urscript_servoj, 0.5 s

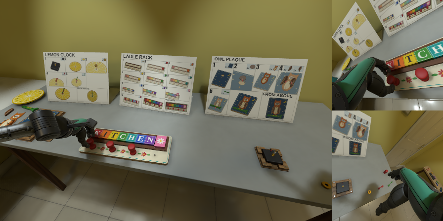R joints 115 90 -85 126 -114 100 -106, 421 -411 270, -1 0 -100, 69 -72 -1, 96, tips 15 -12 123, 21 106 124, 4 106 125, -13 107 122, -28 104 102. L joints 54 97 -67 126 43 -53 70, 433 409 58, 0 4 -100, -94 -34 -2, 38, tips 15 -20 125, 24 -73 125, 7 -73 126, -10 -40 66, -21 -39 59. Torso joints 233. Base. Head 11 32. Camera 148 18 495, 76 17 -63, 20 -98 -3
servoj([2.0079, 1.5773, -1.4916, 2.1973, -1.9909, 1.7530, -1.8457]) # right
rq_move(0) # right
set_thumb([0.015, -0.012, 0.123]) # right
set_index([0.021, 0.106, 0.124]) # right
set_middle([0.004, 0.106, 0.125]) # right
set_ring([-0.013, 0.107, 0.122]) # right
set_little([-0.028, 0.104, 0.102]) # right
servoj([0.9449, 1.6927, -1.1705, 2.1967, 0.7461, -0.9257, 1.2217]) # left
rq_move(155) # left
set_thumb([0.015, -0.020, 0.125]) # left
set_index([0.024, -0.073, 0.125]) # left
set_middle([0.007, -0.073, 0.126]) # left
set_ring([-0.010, -0.040, 0.066]) # left
set_little([-0.021, -0.039, 0.059]) # left
set_torso([0.233])
set_base([0.000, 0.000, 0.0000])
set_head([0.1992, 0.5507])

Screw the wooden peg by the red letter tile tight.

servoj([2.0094, 1.5802, -1.4903, 2.2008, -1.9898, 1.7543, -1.8455]) # right
servoj([0.9682, 1.3882, -1.1022, 2.1249, 0.6832, -1.6568, 1.9115]) # left
rq_move(195) # left
set_thumb([0.016, -0.034, 0.122]) # left
set_index([0.023, -0.064, 0.124]) # left
set_middle([0.007, -0.064, 0.125]) # left
set_ring([-0.010, -0.041, 0.065]) # left
set_base([0.000, 0.000, -0.0002])
set_head([0.2008, 0.5491])
